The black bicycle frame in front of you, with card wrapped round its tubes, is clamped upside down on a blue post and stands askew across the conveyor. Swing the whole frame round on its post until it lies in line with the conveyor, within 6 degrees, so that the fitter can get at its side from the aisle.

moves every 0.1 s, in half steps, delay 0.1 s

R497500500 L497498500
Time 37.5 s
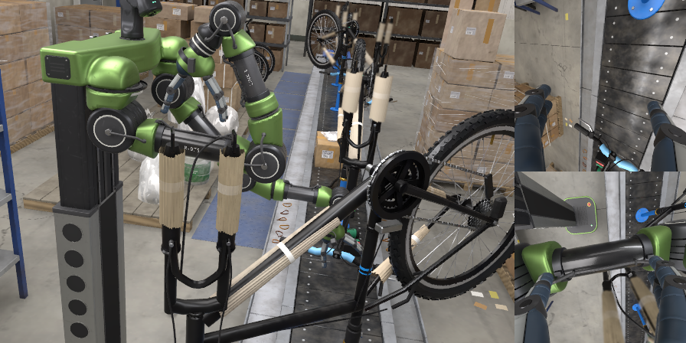C523 R467582532501600500599499485126t500425646i512574647m488574647e512607527 L595733620547588493413548513126t500575645i512426647m488426647e499663635

R496500498498498504500 L494500500
R492502494494492511500 L490504501
R491504489487486519500 L481512503
R493504485483482526500 L470522505
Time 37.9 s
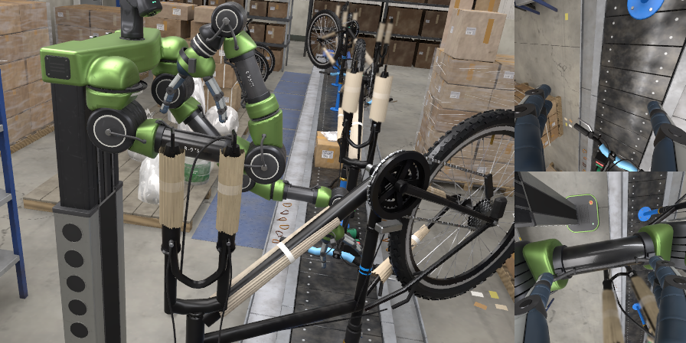C523 R467582531497600498599502487126t500425646i512574647m488574647e512608528 L595734620547588493413548513126t500575645i512426647m488426647e499664635

R497504484479480528500 L458532507
R503504482477476528500 L448538508
R507506481475474529500 L440542510
R514506480474472528500 L431546509
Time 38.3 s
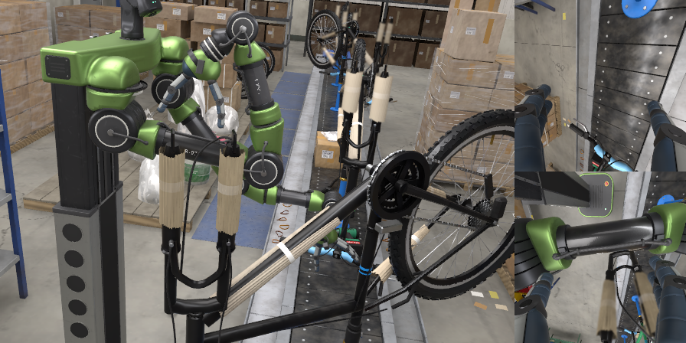C523 R467583528483598486599517498126t500425646i512574647m488574647e511614535 L588739621547588493413548513126t500575645i512426647m488426647e493669635

R521506482474472528500 L424548510
R528506484473470526500 L420546511
R535508486471470525500 L417544511
R542508487473468524500 L415540512
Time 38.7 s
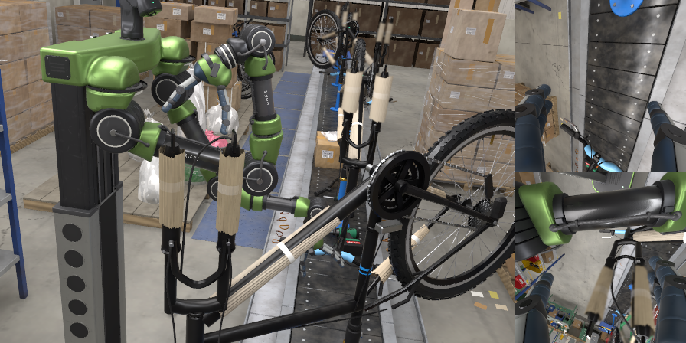C523 R470584525471590469594533509126t500425646i512574647m488574647e508624544 L576747623547588493413548513126t500575645i512426647m488426647e482676637

R547512491473468521500 L418536512
R553514494473466521500 L423530511
R558520500472466519500 L430524510
R564522503473464518500 L436520508
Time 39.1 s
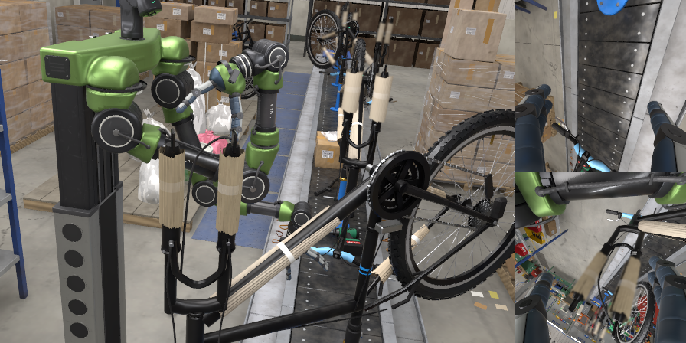C523 R478586523467580450586547520126t500425646i512574647m488574647e503634552 L564753625547588493413548513126t500575645i512426647m488426647e469683639

R569528509475464517500 L450514506
R571532512476462518500 L461510504
R574540518477462517500 L476506502
R578546523476460515500 L487502500
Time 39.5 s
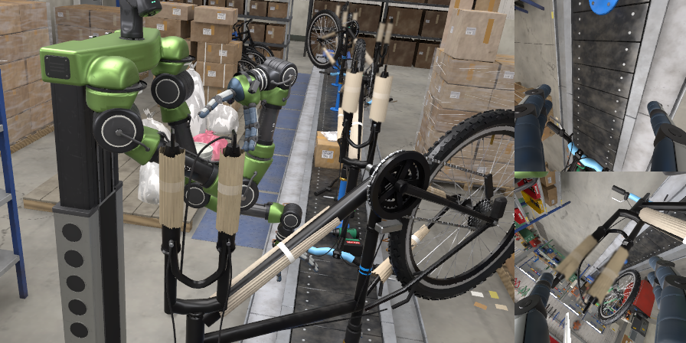C523 R490590524471568433575560528126t500425646i512574647m488574647e496644559 L556755626547588493413548513126t500575645i512426647m488426647e460686640

R580556529478460514500
R583562532479460513500
R581572536479458513500
R582582540481458511500
